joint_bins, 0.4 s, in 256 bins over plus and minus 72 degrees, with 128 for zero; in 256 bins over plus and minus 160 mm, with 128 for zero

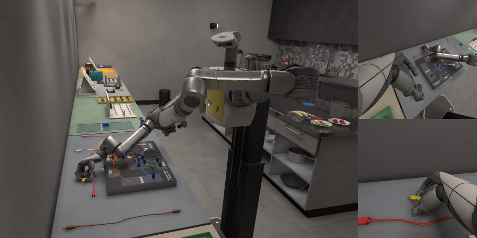R joints 48 12 -56 51 12 -31 99, 819 9 6, 20 58 -79, 94 -34 -1, 0, tips 18 39 121, 19 62 123, 7 47 76, -11 44 67. L joints 92 108 -86 118 139 -60 20, 464 370 399, -43 -54 -73, -90 30 31, 15, tips 16 -29 122, 18 -73 123, 7 -47 80, -11 -44 71. Torso joints 845. Base. Camera 749 1284 759, -30 -90 -32, -95 30 4

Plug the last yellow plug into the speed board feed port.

138 146 120 158 154 110 110 0 127 121 133 126 133 134 128 128 126 128 129 125 128 128 128 128 128 128 128 37 128 128 128 128 128 128 128 128 128 128 128 128 129 128 128 128
